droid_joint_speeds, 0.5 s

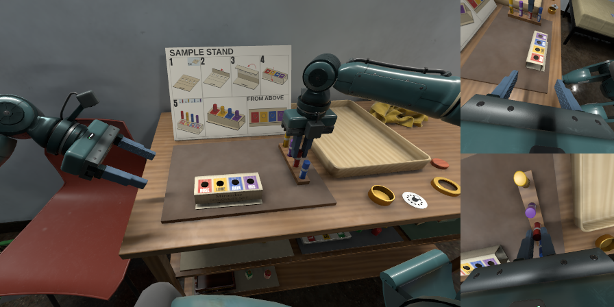R joints 99 65 -95 105 94 -93 52, 438 -327 73, 0 -1 -100, -22 -98 1, 15. L joints 61 37 -48 98 110 -81 132, 444 53 125, -17 -78 -60, -98 20 2, 75. Torso joints 252. Base. Head -18 40. Camera 110 -26 409, 73 -24 -64, -31 -95 0

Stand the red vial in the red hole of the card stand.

[0.22, -0.06, 0.01, -0.04, 0.15, -0.17, 0.03, 0.91, 0.00, 0.00, 0.00, 0.00, 0.00, 0.00, 0.00, 0.31, -0.001, 0.000, 0.000, 0.000, 0.00, 0.00]
